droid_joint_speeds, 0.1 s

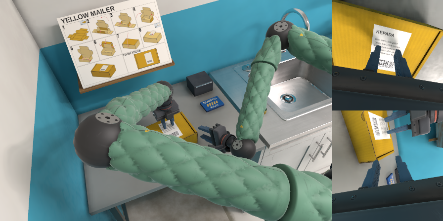R joints 96 -1 -113 123 21 -103 36, 587 236 141, 92 15 -36, 37 -4 93, 34. L joints -57 134 39 109 105 -59 42, 745 317 105, 0 0 -100, -12 -99 0, 29. Torso joints 739. Base. Camera 69 628 956, 64 -29 -71, -52 -84 -12

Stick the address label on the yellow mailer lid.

[0.01, 0.58, 0.30, 0.35, 0.47, 0.42, -0.14, 0.63, -0.14, 0.03, -0.04, -0.01, -0.11, 0.13, 0.06, 0.73, 0.024, 0.000, 0.000, 0.00]
